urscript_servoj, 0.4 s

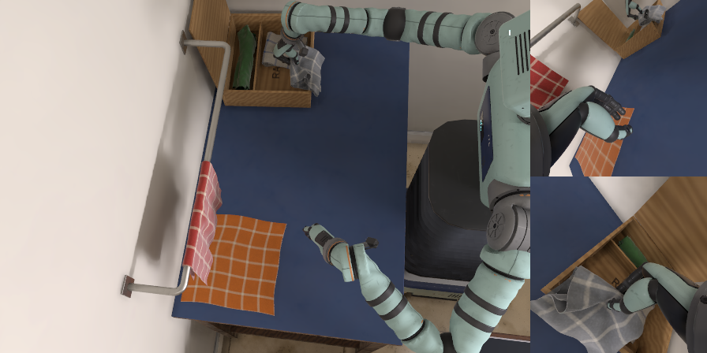R joints 55 39 -15 74 83 -122 57, 593 -310 118, -38 -5 -92, 92 1 -38, 1, tips 10 28 105, 14 41 105, 3 41 106. L joints 23 56 -12 121 84 -76 22, 470 231 122, 11 -9 -99, -76 64 -14, 20, tips 13 -23 104, 17 -55 105, 4 -56 105. Torso joints 227. Base. Camera 453 565 1364, 13 -37 -92, -99 -12 -9
servoj([0.9683, 0.6810, -0.2612, 1.2841, 1.4475, -2.1355, 0.9905]) # right
rq_move(252) # right
set_thumb([0.010, 0.028, 0.105]) # right
set_index([0.014, 0.041, 0.105]) # right
set_middle([0.003, 0.041, 0.106]) # right
servoj([0.4058, 0.9802, -0.2058, 2.1147, 1.4652, -1.3315, 0.3917]) # left
rq_move(192) # left
set_thumb([0.013, -0.023, 0.104]) # left
set_index([0.017, -0.055, 0.105]) # left
set_middle([0.004, -0.056, 0.105]) # left
set_torso([0.227])
set_base([0.000, 0.000, 0.0000])

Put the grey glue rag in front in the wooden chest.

servoj([1.0270, 0.6412, -0.2748, 1.1271, 1.3299, -1.9804, 0.8566]) # right
rq_move(255) # right
set_thumb([0.015, 0.048, 0.099]) # right
set_index([0.016, 0.030, 0.100]) # right
set_middle([0.004, 0.036, 0.103]) # right
set_thumb([0.013, -0.022, 0.104]) # left
set_middle([0.004, -0.055, 0.105]) # left
set_base([0.000, 0.000, 0.0001])
